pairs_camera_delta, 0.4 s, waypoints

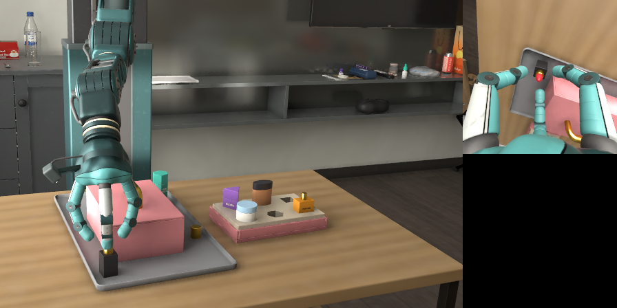R -207 133 1032, 0 98 21, -23 -20 95, 47, tips 0 -32 152, 28 16 152, -27 16 152. Base. Camera 514, 5 -96 -29

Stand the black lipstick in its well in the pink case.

position x=+0 y=+14 z=+5 rotation rx=-0.1 ry=+0.0 rz=+0.0 grip=+1 thumb thumb_x=+0 thumb_y=+1 thumb_z=+0 index index_x=-1 index_y=-1 index_z=+0 middle middle_x=+1 middle_y=+0 middle_z=+0 | base forward=+0 left=+0 turn_left=+0.0
